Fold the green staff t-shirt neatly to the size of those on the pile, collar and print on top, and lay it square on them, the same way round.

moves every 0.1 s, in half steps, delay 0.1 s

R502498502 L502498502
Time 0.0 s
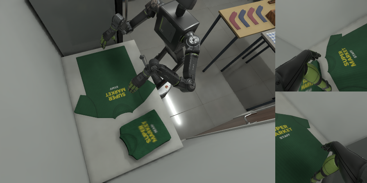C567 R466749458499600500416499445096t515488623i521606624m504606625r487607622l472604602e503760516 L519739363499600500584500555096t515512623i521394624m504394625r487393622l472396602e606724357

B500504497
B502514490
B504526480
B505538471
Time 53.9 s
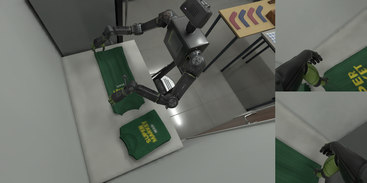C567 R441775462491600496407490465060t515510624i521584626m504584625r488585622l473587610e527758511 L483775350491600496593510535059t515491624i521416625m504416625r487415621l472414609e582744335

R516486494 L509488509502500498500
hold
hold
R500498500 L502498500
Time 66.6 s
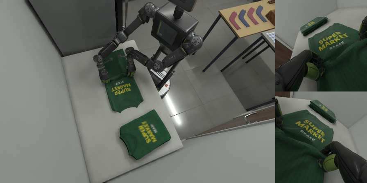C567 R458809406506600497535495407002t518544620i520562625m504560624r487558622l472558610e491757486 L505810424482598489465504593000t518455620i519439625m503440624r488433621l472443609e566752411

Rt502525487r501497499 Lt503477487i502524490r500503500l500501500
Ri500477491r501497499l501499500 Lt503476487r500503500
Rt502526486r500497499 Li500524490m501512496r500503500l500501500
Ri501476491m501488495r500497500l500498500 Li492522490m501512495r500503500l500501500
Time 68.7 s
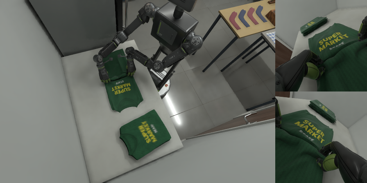C567 R458808406506600498535496406001t522544621i523561626m505557626r488553622l472554610e491757487 L505809424482598489465504593000t520456621i522441627m504442625r488442620l472447609e566752410

R506470495i497475489 L505472493l500501500
R507466489i504475490m500489494r500498500 L509468487i497527488m500513494e493476475
R510468481498500500500 L510468481498500500500r500501500e487460467
R511468475t499529484 L510468477498500498500t501471484e487454467
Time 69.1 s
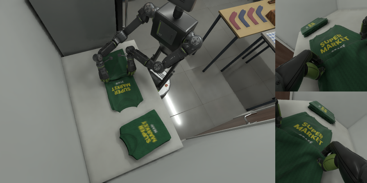C567 R459802404506600498535495406000t522544621i518561626m504556625r488551622l472553610e490756486 L506802421481598489465504594000t519456621i521441627m504444625r488443620l472448609e565747405

R511466475498500498500t499529484m500489495 L511466475498500498500l501501500e489454467
R511464475496500498500i501474489m500488495l501499500 L513466474496500498500r500501500e491452467
R513464472t499529483r500499500 L515464472t501470483i498528487m501513494e493454469
R513462472496500498500 L513464472498498498500e497456470
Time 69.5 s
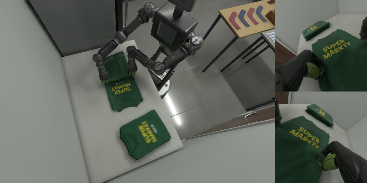C567 R461796399507600496535493407000t522544621i519561626m503556626r488551622l472553610e490753482 L508796416482597487465506593000t519456621i521440627m504443626r488444620l473449610e563737397

R513462472t499530483m502488494l500499500 L513462472496500498500r500501500e495456474
R513464474496502498500 L513464472496500498500e499458474
R513464472 L513464472498500498500e502460476
R513466474496500500500i501473489r500499500 L513466474498500498500r500501500l500501500e502462478
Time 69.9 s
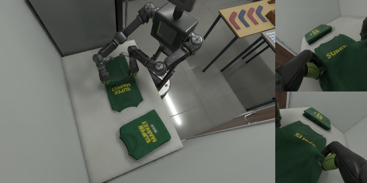C567 R463788392508599493534490407000t522545622i519561626m504556626r488550622l473552610e490751478 L510788410483597484465509593000t520456621i522440627m503444626r488445620l473449609e563728391

R511466475 L511466475496500498500e502466482
R512468477498500498500 L512468477e504466481
R512468477496500498500i501472488 L512470477498500498500r500501500e504468483
R510474481 L510474479498500498500e505472485
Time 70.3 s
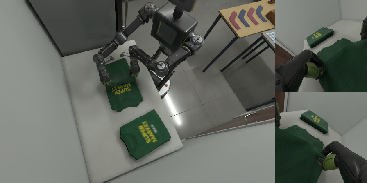C567 R466781386509599490535488407000t522544622i519561627m504556626r488550622l473552610e490748474 L513781404484597482465512593000t520455621i522440627m503444626r488445620l473450609e564720386

R508474483498500500500 L510474483498500498500r501501500e505474487
R509478485498500498500 L510478485498498498500r501502500
R509480487 L507480487
R507488493 L505488493498500500500
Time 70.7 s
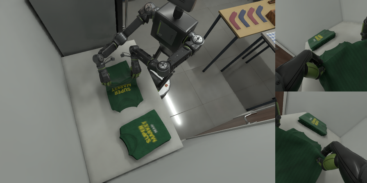C567 R467776382510599489535486407000t522544622i519561627m505556626r488550622l473552610e490745472 L514776400485597481465513593000t520455621i522440627m503444626r488447620l473450609e565716384

Lr500501500
L504498500
Lr500502500
hold
Lr500502499
Lr500502499
